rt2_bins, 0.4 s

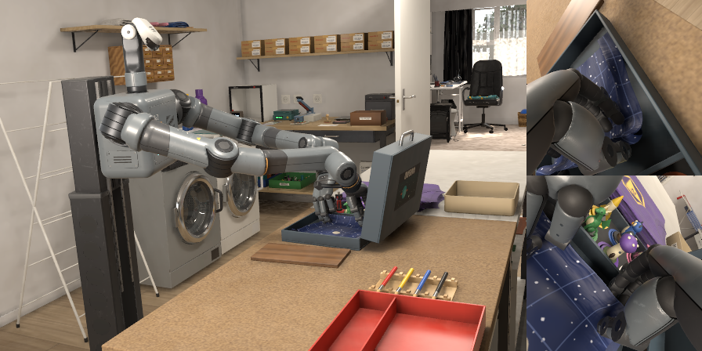R 730 33 36, 22 0 -98, 26 96 6, 21, tips 17 27 123, 25 65 125, 6 65 124, -13 41 64. L 617 86 32, 25 14 -96, 22 95 20, 23, tips 17 -27 123, 25 -66 125, 6 -68 124, -13 -41 63. Base. Camera 809 -1771 546, -21 96 -19, 98 20 -5

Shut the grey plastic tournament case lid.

0 126 123 162 128 128 128 172 128 129 128 128 127 128 128 127 128 128 127 129 126 123 162 128 128 128 173 128 127 128 128 128 128 128 129 128 128 128 129 128 128 128
